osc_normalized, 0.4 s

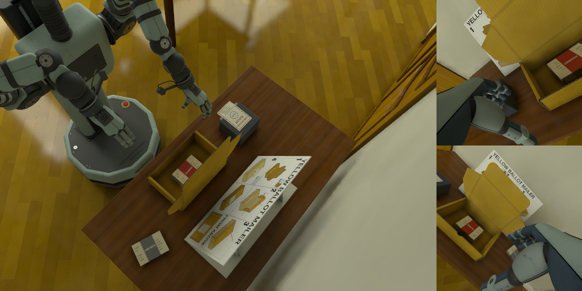R 442 -109 293, 1 11 -99, 100 -1 1, 79, tips 13 -6 104, 18 84 105, 3 85 105, -10 85 102. L 503 147 145, 3 -14 -99, -97 -23 1, 75, tips 13 5 104, 18 -82 105, 4 -83 105, -11 -83 102. Base. Camera 886 -282 1184, -21 34 -92, 76 65 7

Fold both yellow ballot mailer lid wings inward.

[0.551, -0.230, -0.154, 0.402, -0.018, -0.040, -0.15, 0.001, 0.087, 0.001, -0.001, -0.090, 0.001, 0.000, -0.085, 0.000, 0.000, -0.085, 0.000, 0.378, 0.203, 0.211, -0.509, -0.080, -0.099, -0.23, 0.000, -0.041, -0.002, -0.001, 0.086, 0.001, 0.000, 0.084, 0.000, 0.000, 0.088, 0.000, 0.000, 0.000, 0.000]
